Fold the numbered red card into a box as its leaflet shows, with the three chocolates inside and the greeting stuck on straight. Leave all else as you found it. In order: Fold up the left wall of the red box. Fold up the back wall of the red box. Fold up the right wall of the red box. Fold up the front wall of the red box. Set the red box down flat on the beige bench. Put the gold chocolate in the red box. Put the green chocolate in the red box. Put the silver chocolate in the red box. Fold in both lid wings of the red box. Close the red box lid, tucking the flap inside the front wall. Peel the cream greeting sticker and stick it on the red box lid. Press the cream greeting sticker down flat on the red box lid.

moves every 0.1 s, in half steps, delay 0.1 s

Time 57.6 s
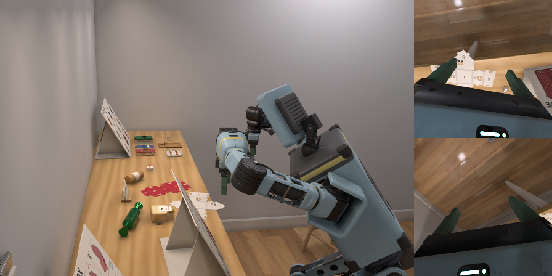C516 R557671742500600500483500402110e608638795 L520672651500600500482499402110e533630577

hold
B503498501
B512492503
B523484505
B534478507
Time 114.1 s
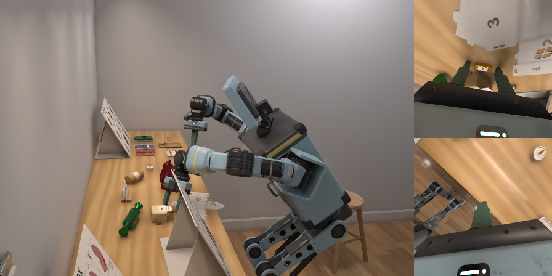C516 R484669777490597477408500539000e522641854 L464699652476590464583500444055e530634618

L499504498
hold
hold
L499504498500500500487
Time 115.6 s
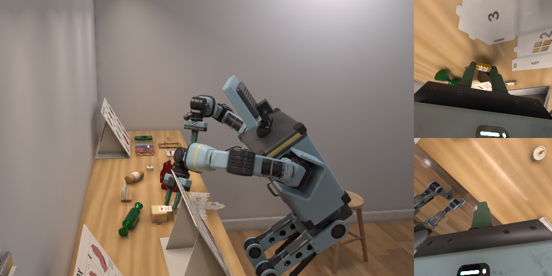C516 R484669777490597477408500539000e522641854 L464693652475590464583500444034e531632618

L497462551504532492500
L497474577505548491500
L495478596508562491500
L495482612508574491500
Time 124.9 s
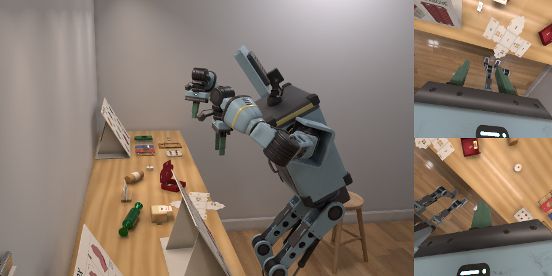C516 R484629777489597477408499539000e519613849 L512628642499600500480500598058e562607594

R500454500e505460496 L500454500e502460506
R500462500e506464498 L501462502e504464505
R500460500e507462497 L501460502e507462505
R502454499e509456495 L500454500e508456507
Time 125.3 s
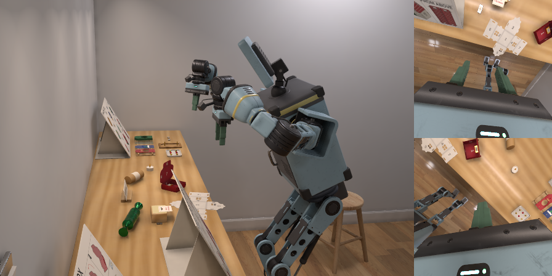C516 R484620777489597477408499539000e520604848 L512619642499600500480500598058e562599595

R500454500e510456497 L500454500e509456508
R500458500e512458496 L500458500e509458508
R500462500e513460494 L500464500e512462508
R500470500e517462496 L499472498e515464509
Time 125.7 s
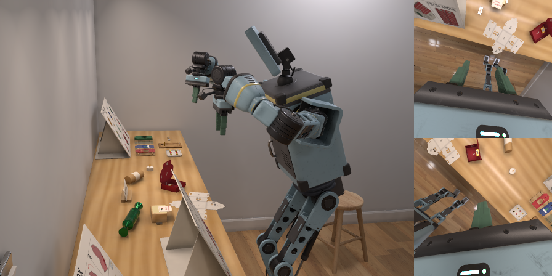C516 R484610777489597477408499539000e523595847 L512609642499600500481500598058e564589597

R499482498e515472496 L497482500e513470510
R497494500500500497500e506490495 L497494500500500497500e506486508
R497504500e498504494 L497502500
R497502500 L497502500
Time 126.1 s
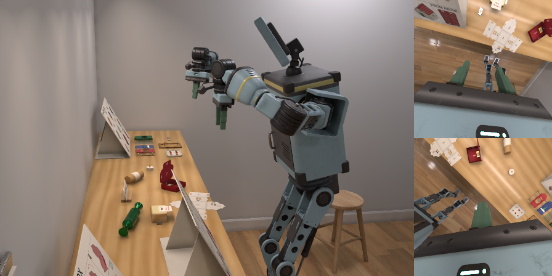C516 R484607777490597477408500539000e524592845 L512606642500600500481500598058e566585599

hold
hold
hold
hold
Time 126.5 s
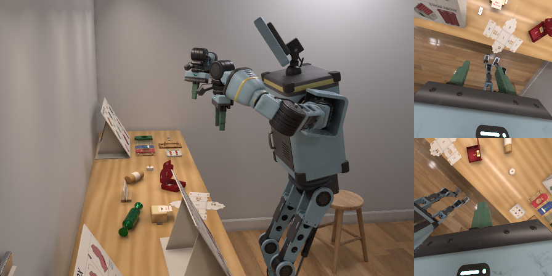C516 R484607776490597477408500539000e524592845 L512606642500600500481500598058e566586599

B500502499
B501504497
B501507495
B502510493
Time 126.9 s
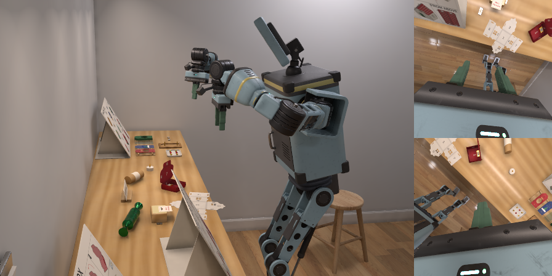C516 R484607776490597477408500540000e525592845 L511606642500600500481500598058e565586598

B502513491
B503516489
B503518488
B504521486
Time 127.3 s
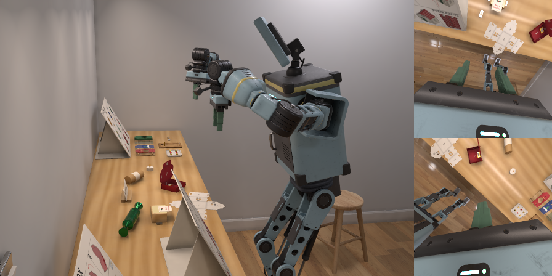C516 R485607774489597478410500543000e529592840 L509606638500600500484500599058e560586592

B504523484
B505525482
B505527481
B505530480
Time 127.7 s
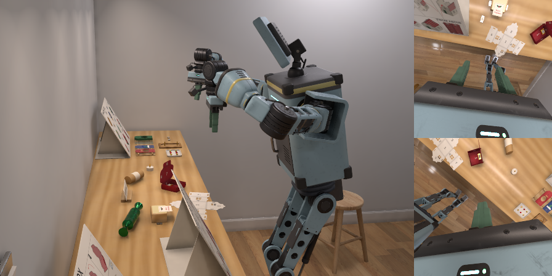C516 R487607769488597478412500547000e534592833 L504606632500600500489500599058e553585584

B506532478
B507533477
B507534476
B506536475
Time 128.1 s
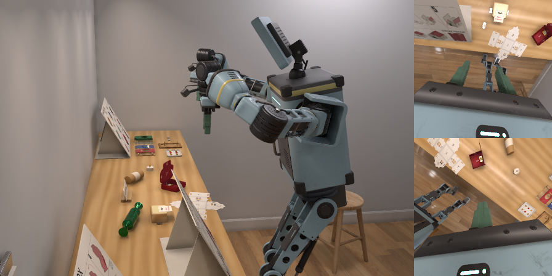C516 R490607763487597479415500552000e539592826 L498606626500600500495500600058e545585576

B507537475
B507538474
B507538473
B507539473
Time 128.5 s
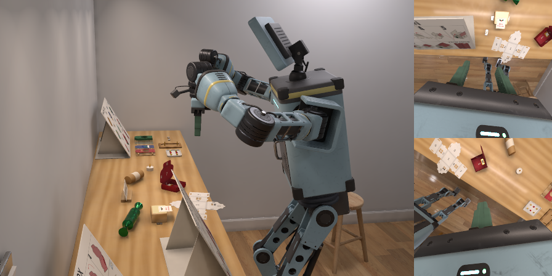C516 R492607756485597480419500559000e547592814 L490606618500600500503500600058e533585564

B508539473
B508539473
B508539473
L500500500 B507539473
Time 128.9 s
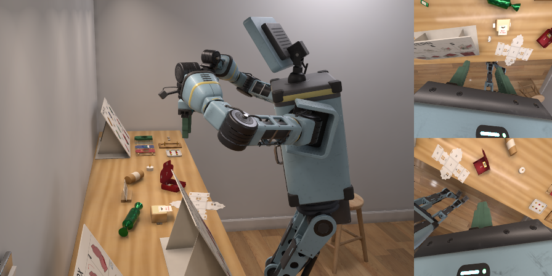C516 R494607748483597481424500565000e553592801 L480606611500600500511500599058e518585554

B507538474
B507537475
B507535475
B507534476
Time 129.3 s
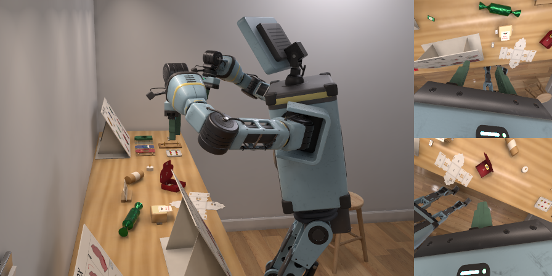C516 R495607739482597483430500571000e558592788 L470606604500600500519500598058e504585544

B506533477
B506532478
B506530479
B505528480
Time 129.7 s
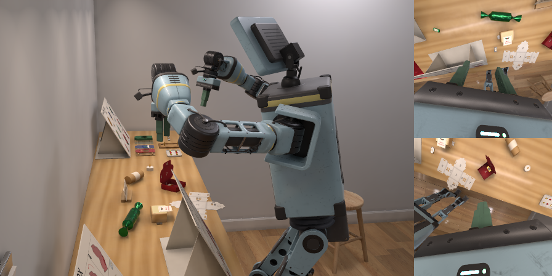C516 R495607732481597484435500576000e562592776 L461606599500600500526500597058e490585537

B504526482
B504524484
B504521486
B503518487
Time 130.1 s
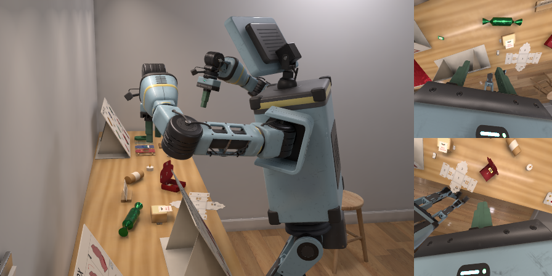C516 R495607726480597485440500580000e565592765 L453606595500600500532500595058e477585531

B503516489
B503513491
B502510493
B501508495
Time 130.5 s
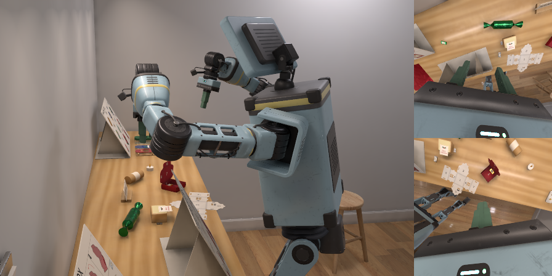C516 R495607723480597486442500581000e565592761 L449606594500600500535500594058e472585529

B501505497
hold
hold
hold
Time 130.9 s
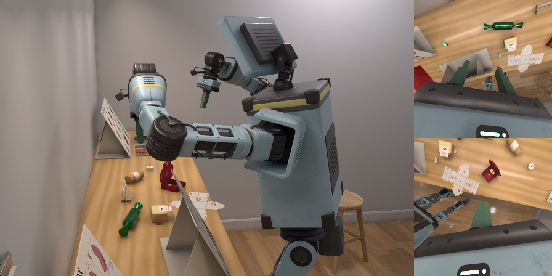C516 R495607722479597486443499582000e566592759 L447606593500600500535500593058e470585528

hold
hold
hold
hold
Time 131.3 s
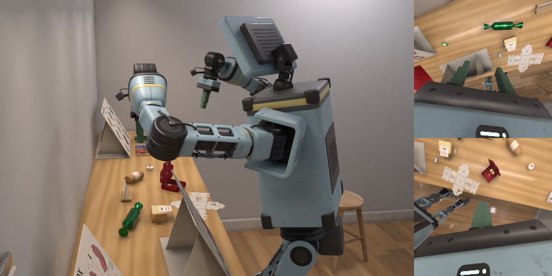C516 R495607722479597486443500582000e566592759 L447606593500600500535500594058e470585528

hold
L498510491e507496487
L497524480499500498500e514494473
L496542463499500496500e523492458
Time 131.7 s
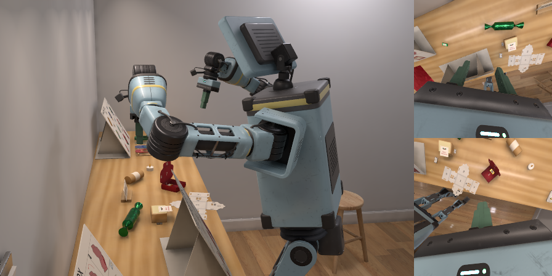C516 R495607722479597486443500582000e566592759 L447607592500600500535500594058e471585527

L494560448498500494500e531496447
L490578433498500494500e535516441
L489592422498500494500e536532443
L488606412495500491500
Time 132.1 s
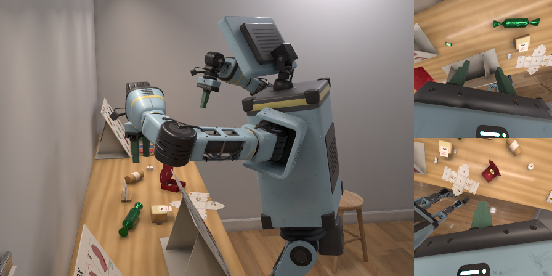C516 R495607722479597486443500582000e566592759 L445622580504600498535500594058e477585517

L488610405495500491500
L487616400497500490500
L487618400498500491500
L487618400495500491500
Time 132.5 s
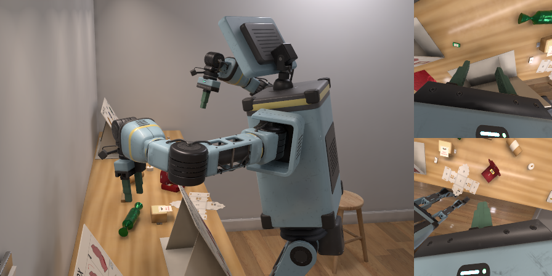C516 R495607722479597486443500582000e566592759 L442650556513599496535499594058e488596503

L486614403495500491500
L487606410497500493500
L489596419498500494500
L491582431496500495500
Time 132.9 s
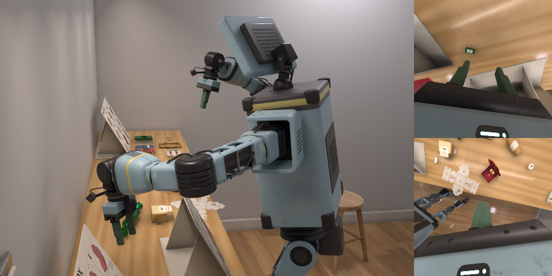C516 R495607722479597486443500582000e566592759 L439671539519598493535499594058e491601500

L492570442496500495500
L496550460497500497500
L498530476499500498500
L498514488
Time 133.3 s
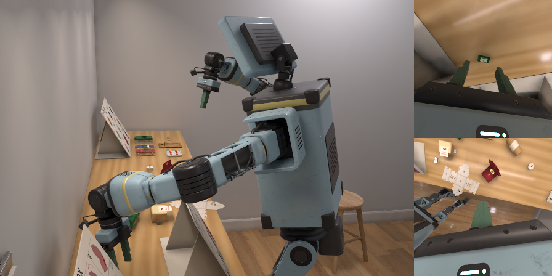C516 R495607722479597486443500582000e566592759 L438685527522597492535500594058e491604501

hold
hold
hold
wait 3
L515534503500498500500
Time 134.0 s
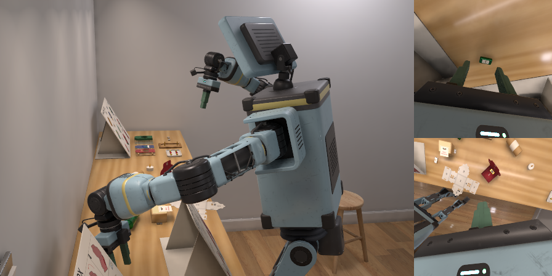C516 R495607722479597486443500582000e566592759 L438686526522597492535500594058e490605501

L529566505500498500497
L525562503
L512538498
L506524498
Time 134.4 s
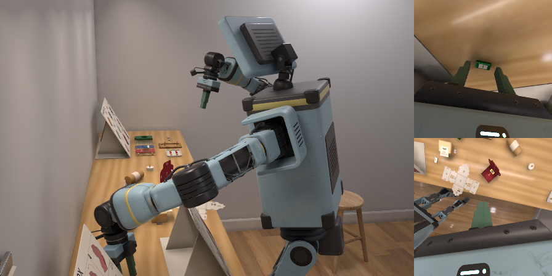C516 R495607722479597486443500582000e566592759 L442697527522597492534500594055e491608501

L504516499
hold
L500504500500500500488
hold
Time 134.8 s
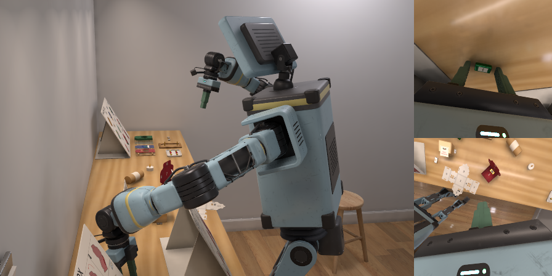C516 R495607722479597486443500582000e566592759 L443699527522597492534500594053e490609501

hold
hold
L499504496500500500487
hold
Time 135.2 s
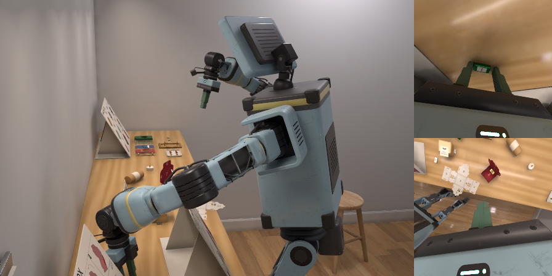C516 R495607722479597486443500582000e566592759 L443699527522597492534499594035e490609501

L500502497
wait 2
L502500499
L502496499
L500488500
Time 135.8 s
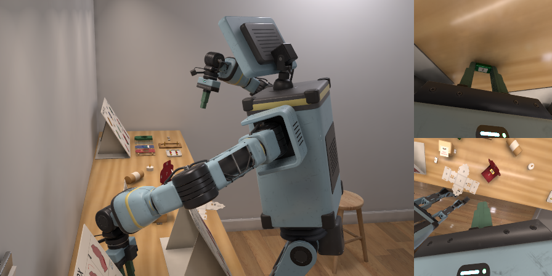C516 R495607722479597486443500582000e566592759 L443699527522597492534500594034e491608501

L498478501
L499456498
L500436500
L499430506502504499500
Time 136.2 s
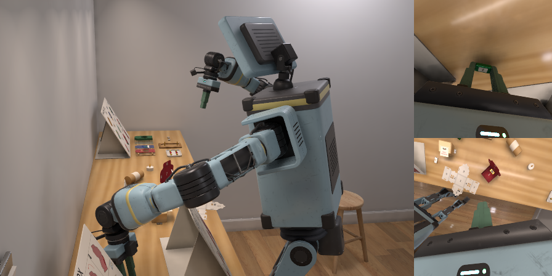C516 R495607722479597486443500582000e566592759 L443694527522597492534500594034e492607500

L502434512504512499500
L503436520507524499500
L504434530510534500500
L505432542513546500500
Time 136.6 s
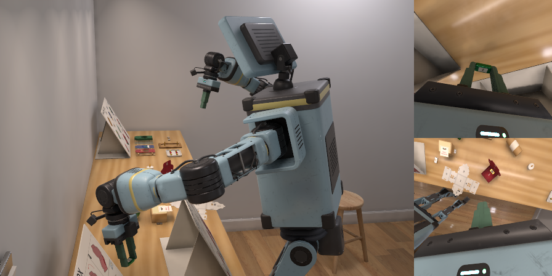C516 R495607722479597486443500582000e566592759 L443677530521598493547496588034e496602496

L506434549516556500500
L508434558518566501500e497482500
L510434564520572502500
L511434571521580504500
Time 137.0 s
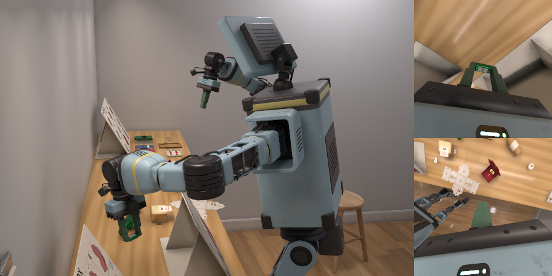C516 R495607722480597486443500582000e565592759 L445663541517598497581488558034e495599496

L509434575522586505500
L510438579521592507500
L512438582520594509500
L513440587519598511500
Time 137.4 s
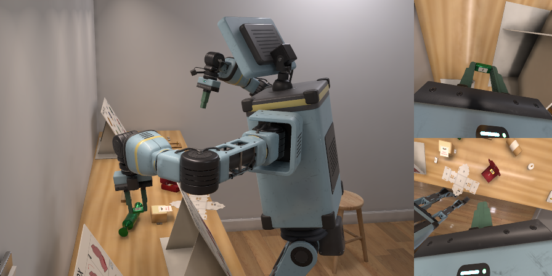C516 R495607722479597486443500582000e565592759 L447650556512599502599488502034e492597498

L512440588518600513500
L512442588517602515500e465482536
L512446585515602516500e466480538
L512448585514600517500e464482542
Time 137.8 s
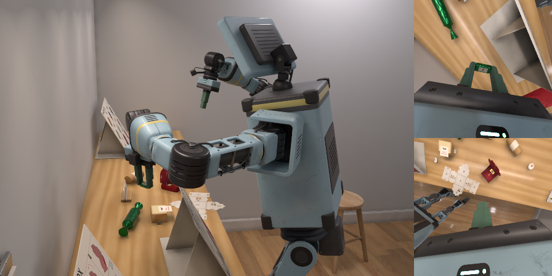C516 R495607722479597486443499582000e566591759 L450635577505599509566504425034e484593507

L514454584511596520500
L511454581509592521500
L510456577509590521500
L511460571506584521500
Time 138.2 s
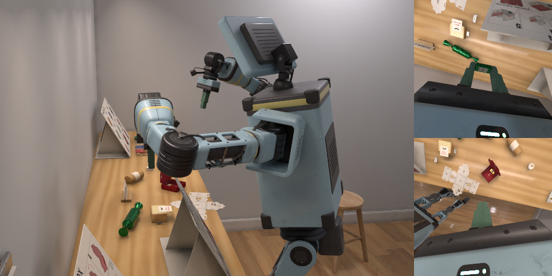C516 R495607722479597486443500582000e566592759 L453624595499599515499515401034e476591517

L510464567503576520500
L508468561502568519500e477482544
L507472553504560517500e483482537
L507478543503550516500
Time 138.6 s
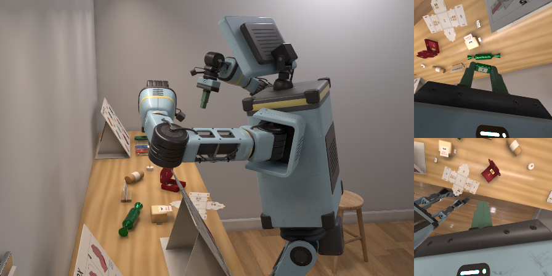C516 R495607722479597486443500582000e566592759 L455618608495598519449514415034e471588525

L505482535502540512500
L504488525501528507500
L504494515501518504500
L501498507501508504500
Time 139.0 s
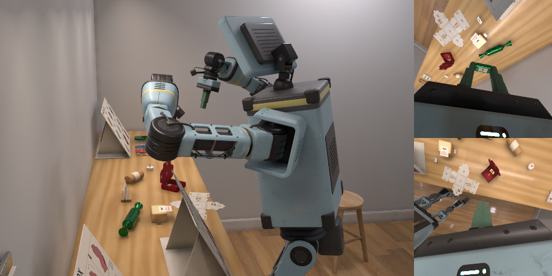C516 R495607722479597486443500582000e566592759 L456613616492597523423509436034e468586532

hold
hold
hold
B500498501
B500496504
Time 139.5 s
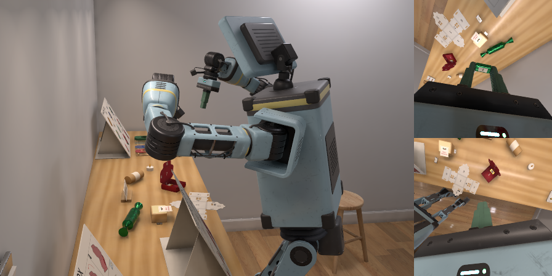C516 R495607722479597486443500582000e566592759 L456613617491597523422508438034e468586532

B499493506
B499490509
B498487511
B498485514
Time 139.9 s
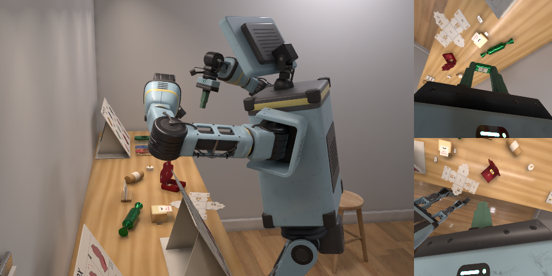C516 R494607723480597486441500581000e564592762 L457613617491597523423508437034e471586532

B498483516
B498480518
L500500500 B498477521
B498475523
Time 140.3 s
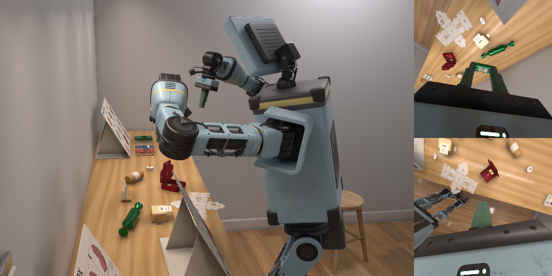C516 R493607726480597485438500578000e561592768 L461613618490597523426508433034e479586534

B497473524
B497471526
B497469528
B497467530
